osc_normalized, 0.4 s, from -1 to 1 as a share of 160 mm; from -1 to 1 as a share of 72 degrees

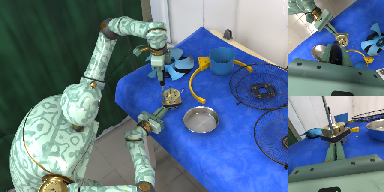R 523 287 22, 53 85 -1, 85 -53 0, 6. L 526 290 228, 0 1 -100, 2 100 1, 29. Camera 741 -851 1253, -18 69 -70, 98 14 -12

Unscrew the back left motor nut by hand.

[-0.001, 0.002, -0.001, -0.001, -0.002, 0.000, 0.62, -0.003, 0.002, -0.001, -0.005, 0.002, -0.486, 1.00]
